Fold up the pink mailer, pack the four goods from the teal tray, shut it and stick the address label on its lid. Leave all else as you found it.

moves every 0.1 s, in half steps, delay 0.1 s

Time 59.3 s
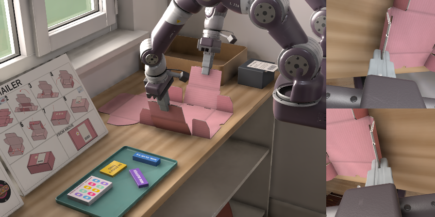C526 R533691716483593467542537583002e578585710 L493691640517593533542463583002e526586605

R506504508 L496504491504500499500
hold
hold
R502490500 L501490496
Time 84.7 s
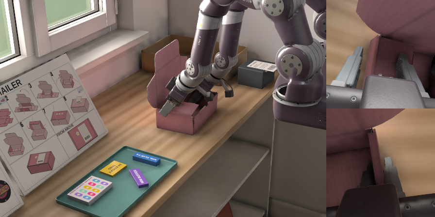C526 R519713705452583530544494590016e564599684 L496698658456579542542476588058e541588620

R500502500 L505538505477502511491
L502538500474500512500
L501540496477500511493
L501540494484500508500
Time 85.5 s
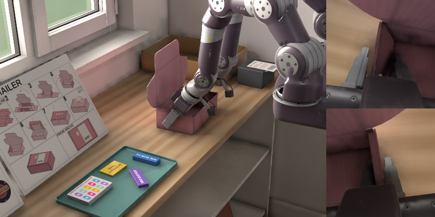C526 R519713705452583529544494590016e564599684 L496712658447582521544506590037e542599633

L495502486493498504491
hold
L498500493500500502491
L498500493
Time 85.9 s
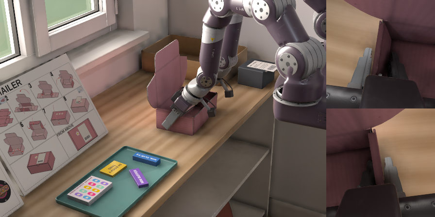C526 R519713705451582529543494590016e564599684 L495712657445582516543512590027e542599634

hold
L498500493499500504491
hold
hold
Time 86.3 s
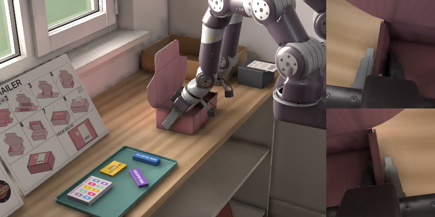C526 R519713705451582529543494590016e564599684 L495712657445582516543511589022e541599633

L499500498499500504491
hold
hold
L500504498497500505497
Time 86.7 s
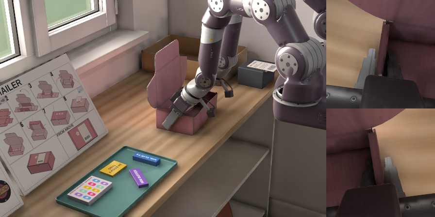C526 R519713705452583529544493590016e564599684 L495712656446582517544510589018e541599633

L500506498497498505497
L500512498
L500516498
L500522498
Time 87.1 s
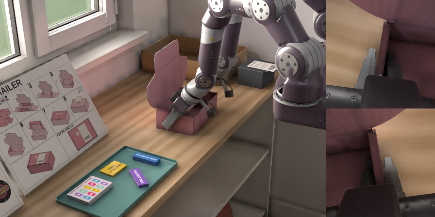C526 R519713705452583529544493590016e564599684 L495712656445582516543511589018e541599633

L500526498
L502526499
hold
hold
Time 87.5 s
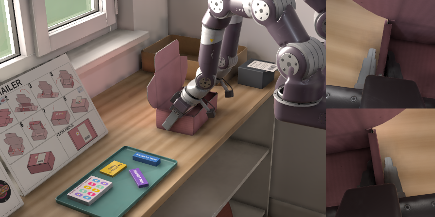C526 R519713705452583530544493590016e564599684 L495713656446583515542511590019e541600634

hold
L500520500
hold
R501502504503500503509
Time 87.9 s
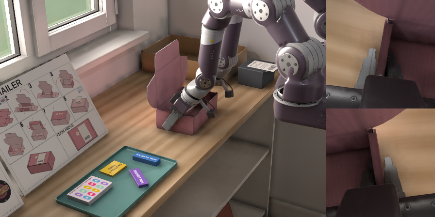C526 R519713705452583530544493590016e564599684 L495714656446583515542511590018e541600634

R501498504 L500516500
R499494504501500502514 L500512500501502504512
R499490504 L500508500
R502484500501498502503 L503496497
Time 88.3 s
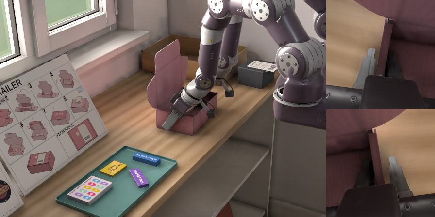C526 R519712705452583530544493589030e565598684 L495714656446583515543511589030e541600633

R522456487499498504500 L524462487507500504500
R546426474495500505500 L547426479512500501505
R560410467493500504500 L560400474517500498500
R562410474492498506497 L557400469516504496515
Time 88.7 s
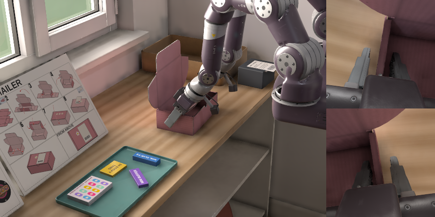C526 R525702702450582528544496590033e573586682 L501704654447582520543507590035e547587627

R571416511499498512500 L522418454512518501500
R577426548504500516500 L482442440508532502514e501456403
R558446556505502512500e559460535 L460464438492518482500e491464419
R534464546502502507500 L454474443475496459515
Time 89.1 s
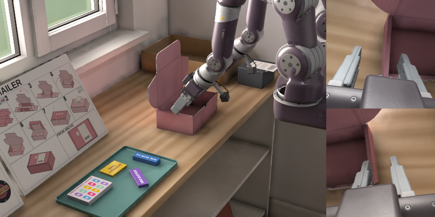C526 R540685706443577527543500590030e588573686 L504689643452581533556500583064e550576610

R517478531 L460476461475488461500
R508490518 L477488476483490475500
R506492510502500500500 L485496478487492485500
R507492506 L487496478491494485500
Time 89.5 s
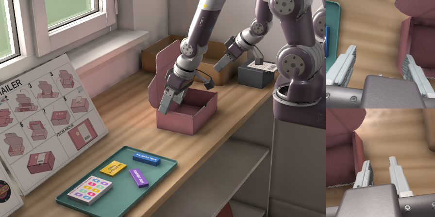C526 R543682712441576528543500590030e592571688 L497686636471594517550500586079e545572609

R508492508 L490494483493496486500
R506492510 L490494491493496486500
R506492510 L490496489493496486500
R506492508 L489494487493496486500
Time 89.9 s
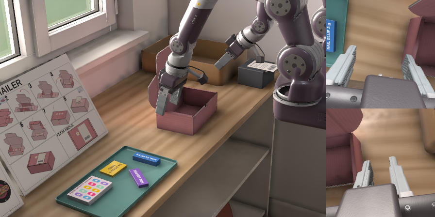C526 R544680713441576528543500590030e593570689 L495685633480597511548500588079e541572609

R508490510501500502500 L484492482490494481515
R513482522 L469488468481488462500
R516480529501500502500 L461486459477484453500
R509486521 L474490473483490467500
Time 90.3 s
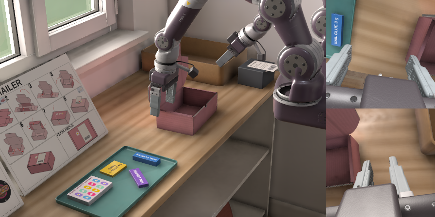C526 R546677717440575529543500590030e597568691 L490683628500600500542500591094e532578609

L492496490
hold
hold
hold
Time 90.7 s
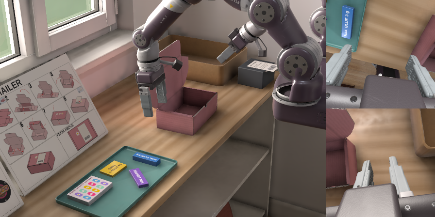C526 R547676719440574529543500590030e598567691 L487682626510599496539500592094e530579609

hold
hold
B500504493
B499513478
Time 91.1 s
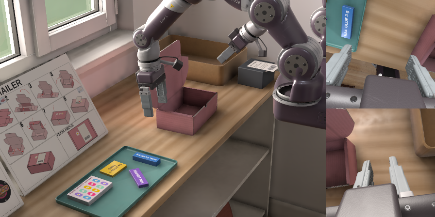C526 R547676719440574529543500590030e598567691 L487682626510599496539500592094e530580609

B498525461
B498534446
B498538439
B498539438
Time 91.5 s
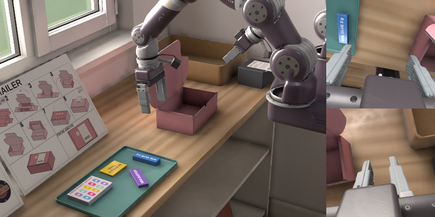C526 R555676717444574536554500584030e603567682 L485682632509599494550500587094e524580610

B498533447
B498523462
B499512481
hold
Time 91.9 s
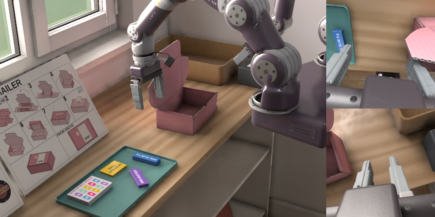C526 R563676714449574544565499576030e606567674 L482682639509599493561500579094e519580612

hold
hold
hold
hold
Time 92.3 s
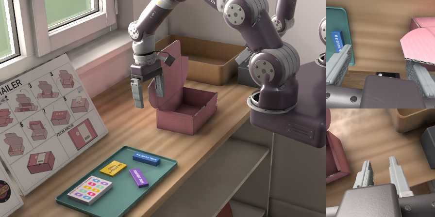C526 R564676714449574543565500576030e606567674 L482682640508599493562500579094e519580612

L475508453500468502500
L451518407499438504497
L438522384500422506500
L439522382499422506500
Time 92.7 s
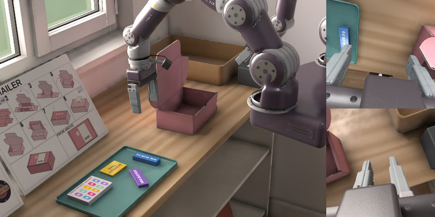C526 R564676714449574543565500576030e606567674 L476685627509600495537501593091e514580604

L439522382499422506500
L439522382498420508500
L438522384496420507500
L436522383496422507496
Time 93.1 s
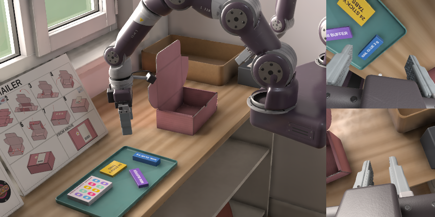C526 R564676714449574544565500576030e606567674 L463689603506600499481502598091e506584590

L438522384498422508500
L437522381498422508500
L439520382496422507500
L443520389497426505500
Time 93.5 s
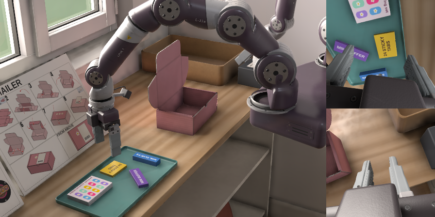C526 R564676714449574544565500576030e606567674 L450694579503600501431501573087e499591576

L462512429499454506500
L486504474499482504500
hold
hold
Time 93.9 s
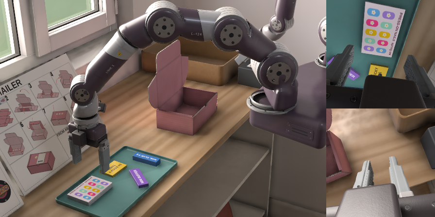C526 R563676714449574544565499576030e606567674 L443697567500600501414500550087e497595571

hold
L502498499
L503496497
hold
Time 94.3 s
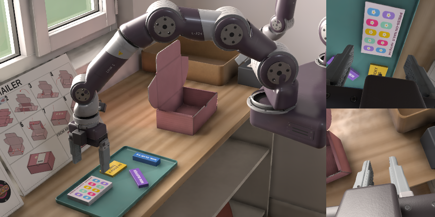C526 R564676714449574544565499576030e606567674 L444697567500600501414500551087e497595571

L504496499
hold
hold
hold
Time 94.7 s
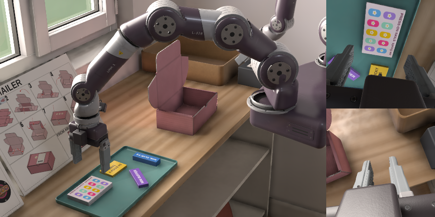C526 R564676714449574544565499576030e606567674 L444697567500600500414500551087e497595571

L497528489
L493560478
L495570478498502500500
L496560484
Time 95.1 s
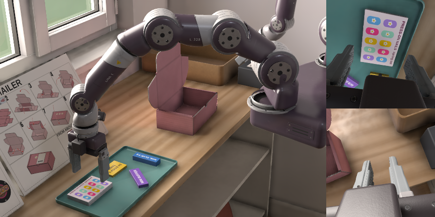C526 R564676714449574544565499576030e606567674 L442706563501600500414501551087e494603569

L500548492500500502500
L503538497
L502522500
L502506500
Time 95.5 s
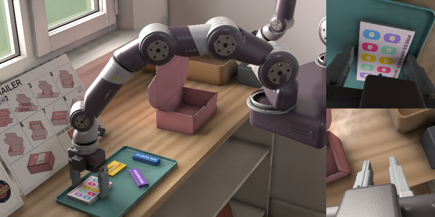C526 R564676714449574544565499576030e606567674 L442715562500600500414500551087e492610568

hold
L502498500500500500483
L502498500
hold
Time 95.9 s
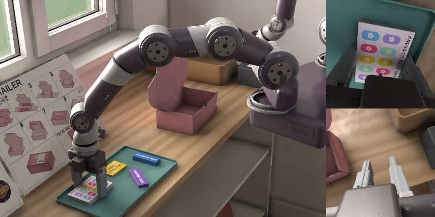C526 R564676714449574544565499576030e606567674 L442715562500600500414500551074e492610568

hold
L502490500
L502454500
L502422500
L502434500
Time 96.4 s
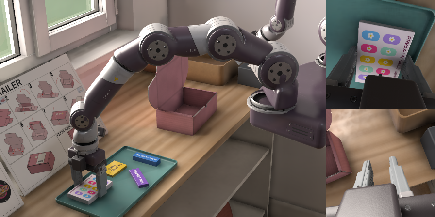C526 R563676714449574544565499576030e605567674 L442710562500600500414500551073e494603568

hold
hold
hold
hold
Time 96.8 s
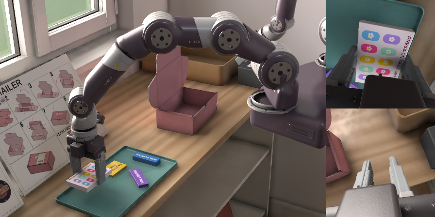C526 R564676714449574544565499576030e606567674 L442704562500600500414500551073e494602568

L504496499
L523492522
L554484563
L580476594
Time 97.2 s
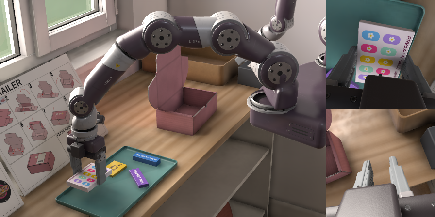C526 R563676714449574544565499576030e606567674 L445704566500600500414500551073e496597572

L589472605500498500500
L589474605
L590476603
L590476603500498498500
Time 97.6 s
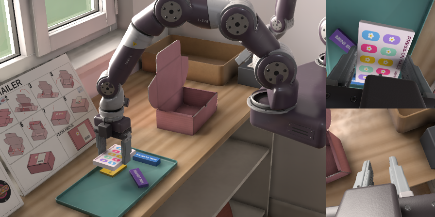C526 R564676714449574544565499576030e605567674 L462699587499600499413499550073e506585585

L590476603
L589476605
L589476607502498499500
L589476605
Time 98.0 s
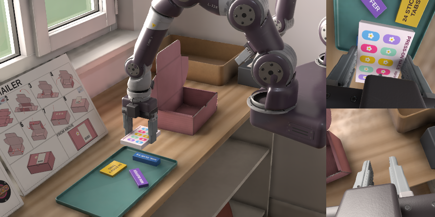C526 R564676714449574544565499576030e605567674 L480694609499600499413499549073e517578598

L591476605
L584480609
L568490616503498497500
L558496625
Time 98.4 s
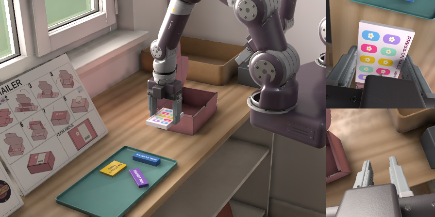C526 R564676714449574544565499576030e605567674 L497690631499600499412499548073e528575610

L551500628502496499500
L550500630
L553500628
L550506624502498499500
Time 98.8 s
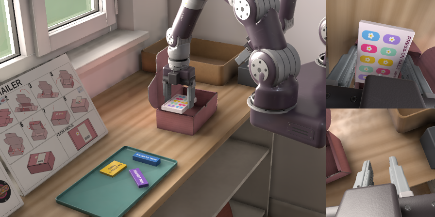C526 R564676714449574544565499576030e605567674 L508691658499600499411500546073e535581625

L543514616
L533534593
L518556560
L507574531
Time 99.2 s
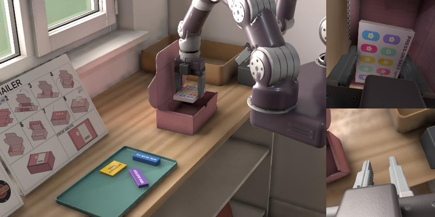C526 R564676714449574544565500576030e606567674 L516696680500600499411501545073e538592636

L501582513
L500578502
L499558498
L499532498
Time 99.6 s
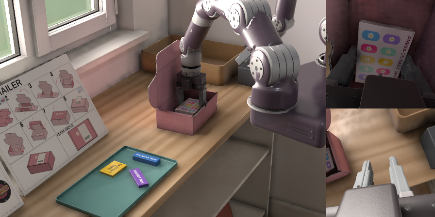C526 R564676714449574544565500576030e606567674 L516712682500600499411501545073e536604641

L500512498
hold
hold
hold
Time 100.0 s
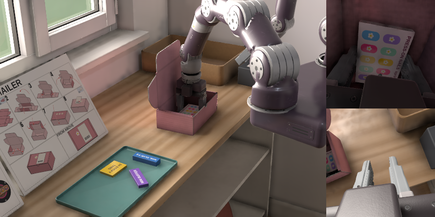C526 R564676714449574544565500576030e606567674 L516715682500600500411500545073e536606641

hold
hold
L499500498
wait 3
L500498498500500502511
hold
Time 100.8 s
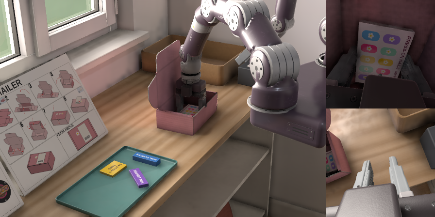C526 R564676714449574544565500576030e606567674 L516715682500600500411500545076e536606641

L500498498500500500500
hold
L500472498
L502424499
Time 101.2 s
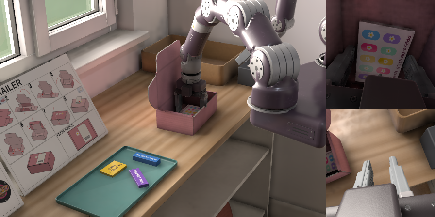C526 R564676714449574544565500576030e606567674 L516715682500600499411500545084e536604641

L502392490
L502390476
L494412449500508500492
L480444413500522500500
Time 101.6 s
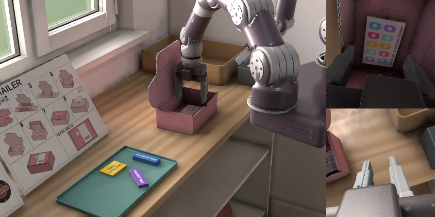C526 R564676714449574543565500576030e606567674 L516695679499600500411499546084e539587633

L466474387498538500480
L456490378498550500500
L452498379498558500487
L448500378498562500500
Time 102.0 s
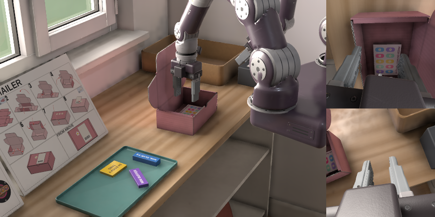C526 R564676714449574543565500576030e606567674 L509690657499600501428499570051e534578620

L450500378498562500487
L448500376498562500500
L450506385498564501500
L453512398498568501500
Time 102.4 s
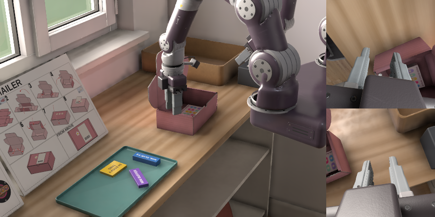C526 R564676714449574543565500576030e606567674 L498690632500600501465499594037e526574607

L455518406498574501500
L456520411498576501500
L458518411498574501500
L458518411498574501500
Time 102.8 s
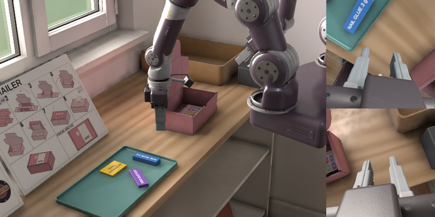C526 R564676714449574543565500576030e606567674 L489694614500600501517499599037e519576597

L466514428498560501500
L482508463498530501500
hold
hold
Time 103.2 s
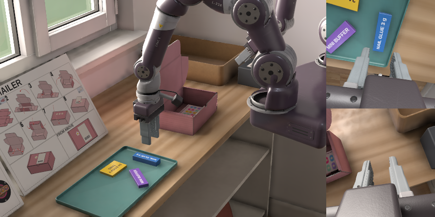C526 R564676714449574544565499576030e606567674 L483697602500600501548499588037e515578592

L502498499500500500500
L502498499
hold
hold
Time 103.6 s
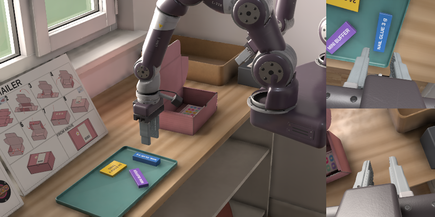C526 R564676714449574544565500576030e605567674 L483696602500600500548499588037e515578592

hold
hold
L502498500
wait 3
L492530506500502500500
L483562510
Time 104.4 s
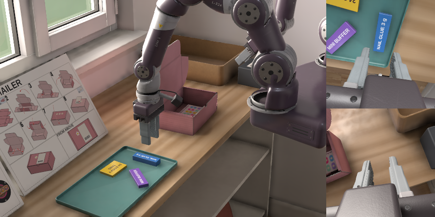C526 R564676714449574544565500576030e605567674 L483697602500600500548500588037e514580593

L483572510500502500500
L488560507500502502500
L497550503
L502540500
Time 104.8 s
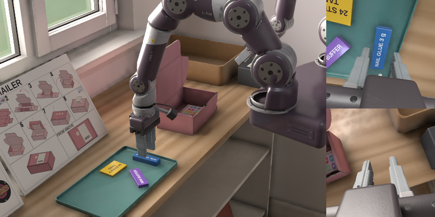C526 R563676714449574544565499576030e606567674 L479711604501600500550500587037e507591596

L502522500
hold
hold
L502498499500500500484
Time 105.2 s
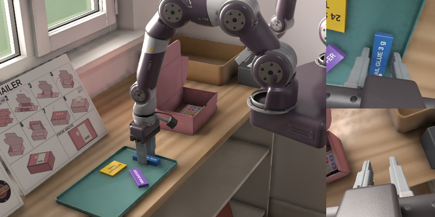C526 R564676714449574544565500576030e606567674 L480715604500600500550500587037e506594596

hold
hold
hold
hold
hold
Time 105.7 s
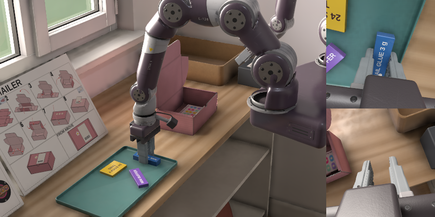C526 R564676714449574544565500576030e606567674 L480715604500600500550500587025e506594596

L500492500
L500456500
L500424500
L502436499
hold
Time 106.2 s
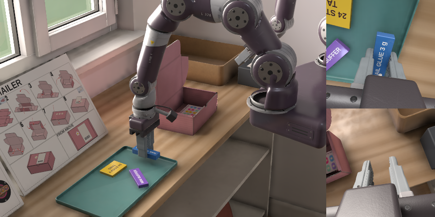C526 R564676714449574544565499576030e605567674 L479705604499600500550500587025e510585595

hold
hold
hold
L530474538
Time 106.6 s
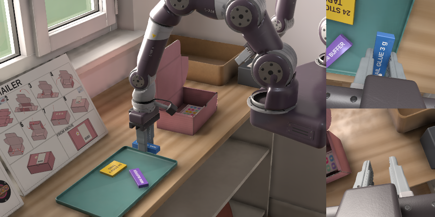C526 R563676714449574544565499576030e605567674 L479704604500600500550500587025e510585595

L559452578501496502500
L573442596
L574444601500496498500
L566456607501496496500
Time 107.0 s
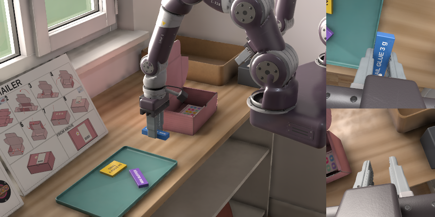C526 R564676714449574544565500576030e605567674 L490695620498600500548501588025e522577604

L555472612
L544488620502496499500
L539500625
L535514618
